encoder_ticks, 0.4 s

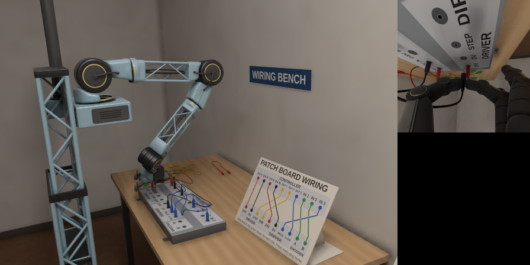R joints 1 89 -4 138 -52 -74 -134, 322 164 99, 24 71 -67, -95 32 1, 4, tips 0 -15 159, 30 92 177, 0 12 160, -30 92 177. Torso joints 824. Base. Camera -148 -1488 765, 39 89 -24, 91 -41 -5
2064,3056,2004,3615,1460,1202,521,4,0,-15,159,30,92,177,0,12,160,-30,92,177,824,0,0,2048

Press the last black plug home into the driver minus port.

2055,3054,2005,3618,1484,1208,514,0,0,-5,153,30,93,176,0,-1,152,-30,94,176,824,0,0,2048
